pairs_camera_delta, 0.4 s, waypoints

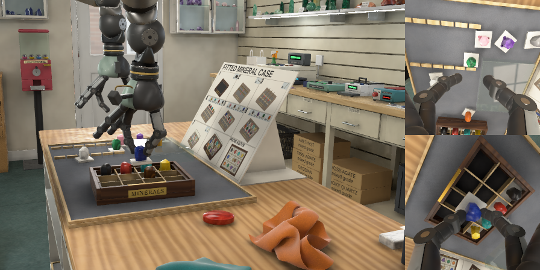R -132 25 982, -8 96 25, -87 -19 46, 18, tips 0 -18 145, 23 103 129, 0 18 149, -23 103 129. L -255 -83 1338, -1 98 21, 92 -7 38, 31, tips 0 25 145, 23 -103 129, 0 -23 147, -23 -103 129. Base. Camera 345, 1 -98 -21

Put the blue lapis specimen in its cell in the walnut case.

R: position x=-66 y=+12 z=+2 rotation rx=+0.4 ry=-1.9 rz=-0.3 grip=-15 thumb thumb_x=+0 thumb_y=+13 thumb_z=-5 index index_x=+0 index_y=+0 index_z=+0 middle middle_x=+0 middle_y=-19 middle_z=-7 ring ring_x=+0 ring_y=+0 ring_z=+0 | L: position x=+0 y=+0 z=+0 rotation rx=+0.1 ry=-0.1 rz=+0.0 grip=+1 thumb thumb_x=+0 thumb_y=+0 thumb_z=+0 index index_x=+0 index_y=+0 index_z=+0 middle middle_x=+0 middle_y=+0 middle_z=+0 | base forward=+0 left=+0 turn_left=+0.0
